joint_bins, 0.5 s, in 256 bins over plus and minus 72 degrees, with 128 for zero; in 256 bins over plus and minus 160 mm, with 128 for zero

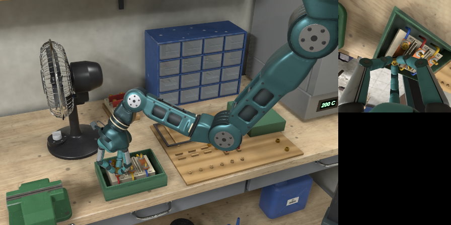R joints -18 22 87 24 -76 144, 517 191 75, -1 0 -100, -57 -82 0, 11, tips 0 -14 150, 12 7 150, -12 7 151. Torso joints 824. Base. Camera -111 836 833, 48 -70 -53, -82 -57 2

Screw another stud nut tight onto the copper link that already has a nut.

135 148 95 162 81 33 19 128 128 129 126 127 128 131 127 128 128 128 128 128
